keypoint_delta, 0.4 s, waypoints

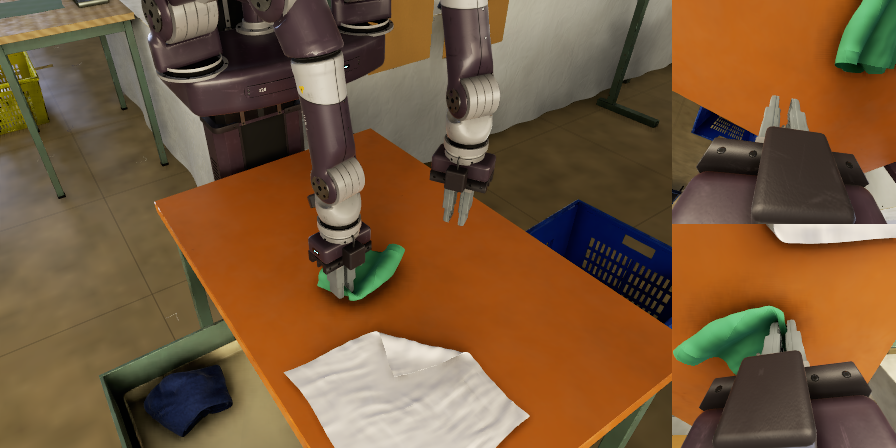R -9 651 651, 1 100 0, -79 0 -62, 10. L 196 569 742, 0 100 0, -89 0 46, 15. Base. Camera 1481, -2 62 79, 100 3 0

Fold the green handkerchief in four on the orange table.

R500500501496499497503499502 L500500500 B500500500
